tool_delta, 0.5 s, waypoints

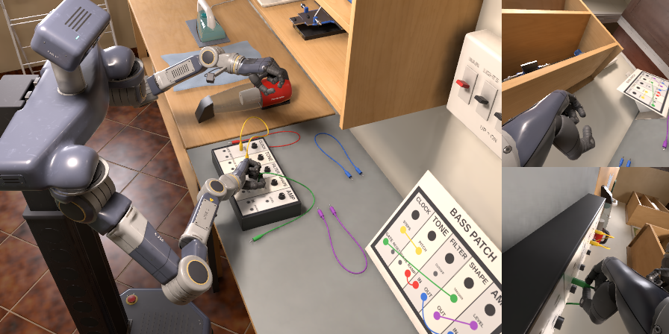R 10 1116 1172, 89 40 22, -24 0 97, 0, tips 17 42 104, 20 50 107, 7 45 62, -10 43 56, -22 42 51. L 55 887 1317, 67 67 -32, -60 74 29, 8, tips 18 -30 107, 18 -64 108, 6 -43 74, -10 -41 66, -21 -39 60. Base. Camera 2053, -2 67 74, 100 3 0

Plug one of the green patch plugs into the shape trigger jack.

R498501497500500500500t505520486i505480484m500499500r499500500l500500501 L500500500500500500500t500500500i500500500m500500500r500500500l500500500
